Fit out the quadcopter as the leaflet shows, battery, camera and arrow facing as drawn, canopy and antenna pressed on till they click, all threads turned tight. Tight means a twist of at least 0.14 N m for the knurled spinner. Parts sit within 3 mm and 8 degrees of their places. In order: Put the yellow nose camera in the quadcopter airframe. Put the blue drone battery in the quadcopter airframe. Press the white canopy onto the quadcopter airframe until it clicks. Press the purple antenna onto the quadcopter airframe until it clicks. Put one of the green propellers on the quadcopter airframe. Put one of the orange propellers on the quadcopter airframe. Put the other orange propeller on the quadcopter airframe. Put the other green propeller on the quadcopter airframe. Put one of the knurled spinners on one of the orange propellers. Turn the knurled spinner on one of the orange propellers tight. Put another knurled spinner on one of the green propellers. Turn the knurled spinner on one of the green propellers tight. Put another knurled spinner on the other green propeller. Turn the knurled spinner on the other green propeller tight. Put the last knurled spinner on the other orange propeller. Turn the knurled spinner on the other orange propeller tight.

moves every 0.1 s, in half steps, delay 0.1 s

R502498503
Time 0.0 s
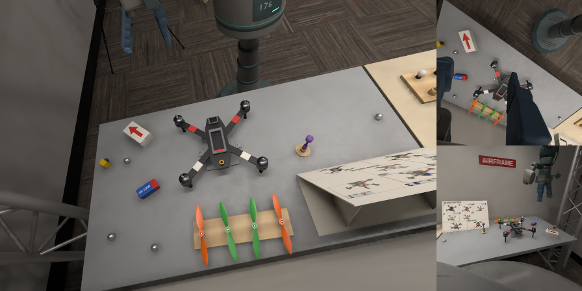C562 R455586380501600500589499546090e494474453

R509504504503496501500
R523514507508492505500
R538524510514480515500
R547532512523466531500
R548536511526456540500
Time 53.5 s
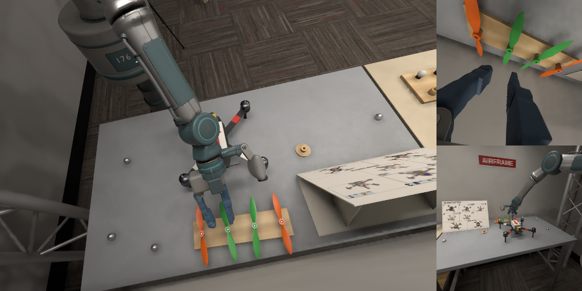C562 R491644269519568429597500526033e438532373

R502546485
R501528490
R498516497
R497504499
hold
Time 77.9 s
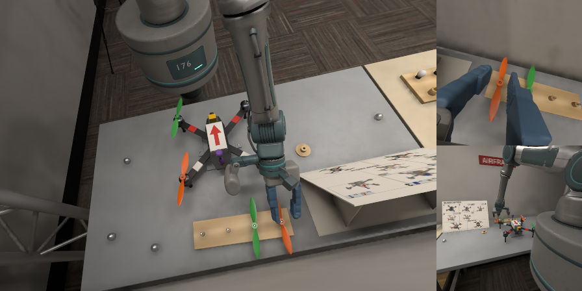C562 R524649271510568428401499486035e495520354

R502514496
R499504498
hold
hold
R499498503
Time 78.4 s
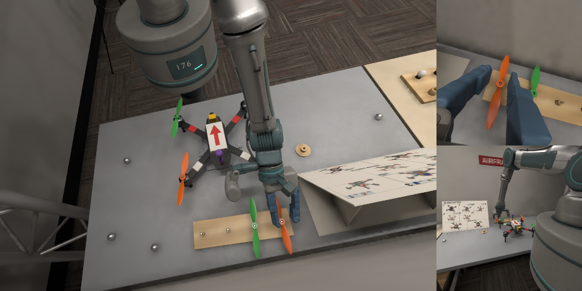C562 R525654269512568428401500484035e495525353

hold
hold
hold
R499496503
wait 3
R502504499
R502510496501500502500
R500516493
R500516493
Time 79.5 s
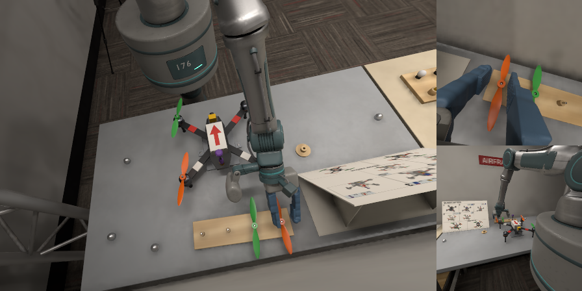C562 R526655269511569428401499484035e495526353

R499516494
R500512496
R503506498
R505500501
hold
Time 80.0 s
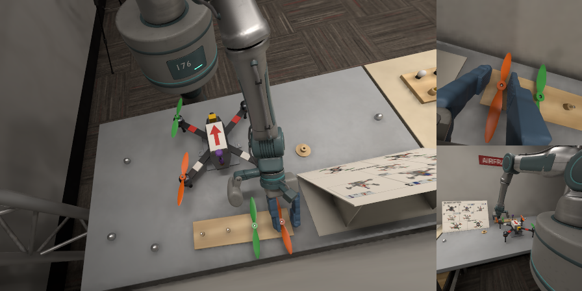C562 R526660267511569428401499484035e495531351

R499496503
R499496503500500500465
hold
hold
R498498501
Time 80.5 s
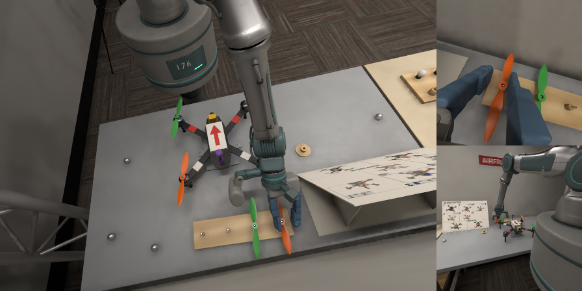C562 R527660267511569428401499484025e496531352

hold
hold
hold
hold
R498486501
R498472501
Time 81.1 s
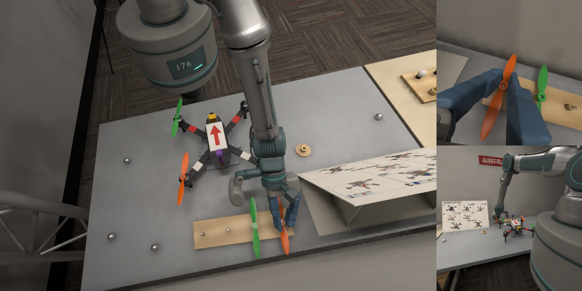C562 R527659267511569428401499484014e496531352

R498454504
R497442511499496503500
R495430534498484508500
R489426560498472515500
R486434581495460519500
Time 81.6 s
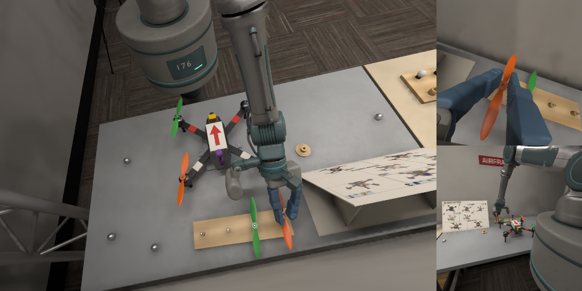C562 R526645272514568428403495476015e494519355

R484446594495450522500
R485458603498446520500
R485466607499446517500
R487476583499458510500
R493490539
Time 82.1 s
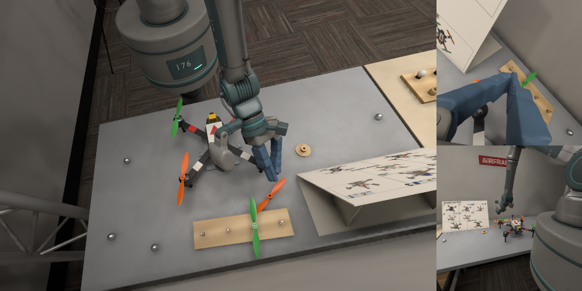C562 R522633298533570437426477436000e487497362

hold
hold
hold
hold
R501494495493476511500
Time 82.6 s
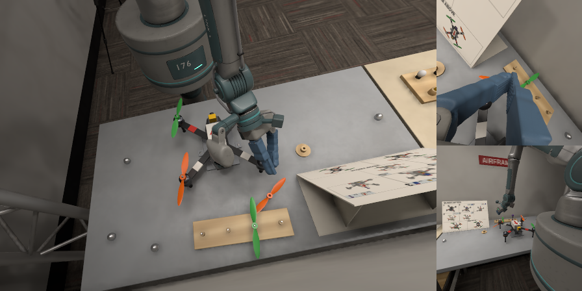C562 R522632300536571439429478433000e486495363

R503490486488452523500
R501490486484440528500
R501492490481434527500
R503494493479432527500
R503496493476432526500
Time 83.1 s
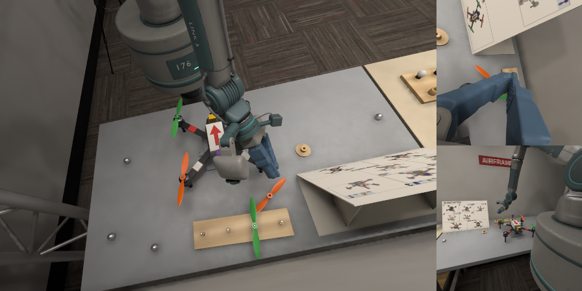C562 R523631297548572450475456414000e479495360

R501496495475432524500
R501496495477434523500
R502496496476434522500
R502496496472432519500
R501496495471432518500
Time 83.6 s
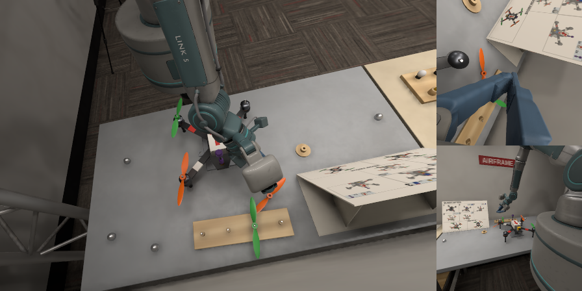C562 R524631295558574467539439432000e473496356

R501496495473432516500
R502498496472432515500
R501500495471432513534
R501500495471430510500
R500498496470430509500
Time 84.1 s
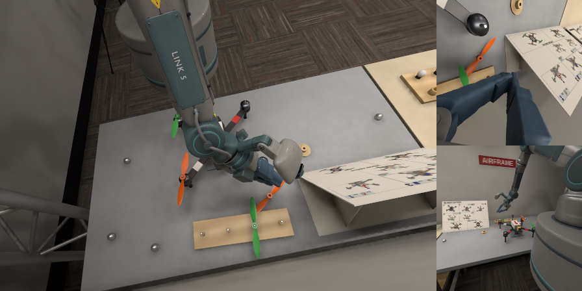C562 R525631293563576486576435489000e469501352

R498502497469432507500
R498502497471432506500
R497504499470432504500
R497506499471432501500
R497508502469430500500
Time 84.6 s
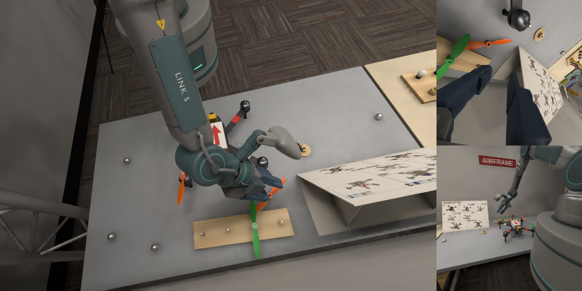C562 R525632291562578505563446555034e468507348

R496508500471430499500
R497508502470432497500
R497508502472432496500
R496508505473430493500
R496510505473430493500
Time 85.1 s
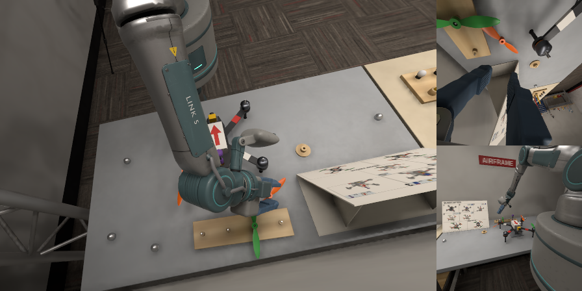C562 R523635291556580522510467594034e468516344

R496510505473432490500
R496508505475430489500
R494510506475430489500
R494514506477434488500
R492526507482448490500
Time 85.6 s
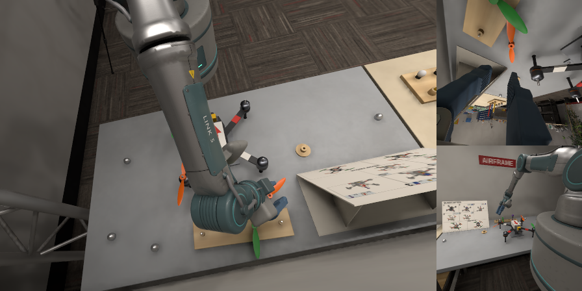C562 R522638292545582536446492584034e471526341

R491542508489466493500
R493560511495484496500
R494572513
R498564513
R503548512
